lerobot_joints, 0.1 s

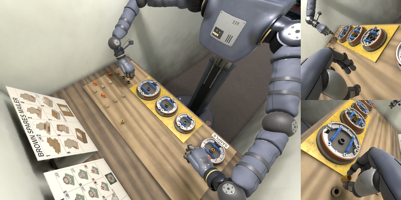R joints 63 66 -90 87 121 -56 -88, 454 -322 89, 0 0 -100, 0 100 0, 3, tips 15 34 125, 15 61 126, 7 44 67, -9 40 59, -21 40 54. L joints 55 33 -41 46 98 -103 -113, 564 272 144, 2 -24 -97, 44 87 -21, 31, tips 15 -24 124, 24 -70 125, 7 -70 126, -10 -40 66, -22 -39 60. Torso joints 786. Base. Camera 806 239 800, -39 -40 -83, -75 66 3
{"right_j1.pos": 63.4, "right_j2.pos": 66.3, "right_j3.pos": -90.3, "right_j4.pos": 87.5, "right_j5.pos": 121.1, "right_j6.pos": -56.1, "right_j7.pos": -87.6, "right_grip.pos": 3, "right_thumb_x.pos": 15.1, "right_thumb_y.pos": 34.3, "right_thumb_z.pos": 124.7, "right_index_x.pos": 15.4, "right_index_y.pos": 60.7, "right_index_z.pos": 125.8, "right_middle_x.pos": 6.6, "right_middle_y.pos": 43.8, "right_middle_z.pos": 66.6, "right_ring_x.pos": -9.5, "right_ring_y.pos": 40.5, "right_ring_z.pos": 59.4, "right_little_x.pos": -21.1, "right_little_y.pos": 39.7, "right_little_z.pos": 53.6, "left_j1.pos": 55.1, "left_j2.pos": 32.9, "left_j3.pos": -40.8, "left_j4.pos": 45.9, "left_j5.pos": 98.2, "left_j6.pos": -102.7, "left_j7.pos": -112.8, "left_grip.pos": 33, "left_thumb_x.pos": 15.4, "left_thumb_y.pos": -23.6, "left_thumb_z.pos": 124.3, "left_index_x.pos": 23.7, "left_index_y.pos": -69.7, "left_index_z.pos": 125.3, "left_middle_x.pos": 6.8, "left_middle_y.pos": -70.1, "left_middle_z.pos": 125.7, "left_ring_x.pos": -9.8, "left_ring_y.pos": -40.2, "left_ring_z.pos": 65.8, "left_little_x.pos": -21.6, "left_little_y.pos": -39.1, "left_little_z.pos": 59.7, "t1.pos": 786.2, "forward.pos": 0.0, "left.pos": 0.0, "turn_left.pos": 0.0}

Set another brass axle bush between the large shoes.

{"right_j1.pos": 67.0, "right_j2.pos": 62.0, "right_j3.pos": -90.3, "right_j4.pos": 86.8, "right_j5.pos": 119.5, "right_j6.pos": -57.2, "right_j7.pos": -81.9, "right_grip.pos": 0, "right_thumb_x.pos": 15.6, "right_thumb_y.pos": 43.0, "right_thumb_z.pos": 122.3, "right_index_x.pos": 16.7, "right_index_y.pos": 52.0, "right_index_z.pos": 123.2, "right_middle_x.pos": 6.6, "right_middle_y.pos": 43.7, "right_middle_z.pos": 65.0, "right_ring_x.pos": -10.5, "right_ring_y.pos": 41.5, "right_ring_z.pos": 57.7, "right_little_x.pos": -20.9, "right_little_y.pos": 40.1, "right_little_z.pos": 52.9, "left_j1.pos": 55.1, "left_j2.pos": 32.9, "left_j3.pos": -40.8, "left_j4.pos": 45.9, "left_j5.pos": 98.2, "left_j6.pos": -102.7, "left_j7.pos": -112.8, "left_grip.pos": 33, "left_thumb_x.pos": 15.5, "left_thumb_y.pos": -23.5, "left_thumb_z.pos": 124.3, "left_index_x.pos": 23.6, "left_index_y.pos": -69.1, "left_index_z.pos": 125.3, "left_middle_x.pos": 6.8, "left_middle_y.pos": -70.2, "left_middle_z.pos": 125.6, "left_ring_x.pos": -9.8, "left_ring_y.pos": -40.2, "left_ring_z.pos": 65.1, "left_little_x.pos": -21.4, "left_little_y.pos": -39.1, "left_little_z.pos": 59.7, "t1.pos": 786.6, "forward.pos": 0.0, "left.pos": 0.0, "turn_left.pos": 0.0}
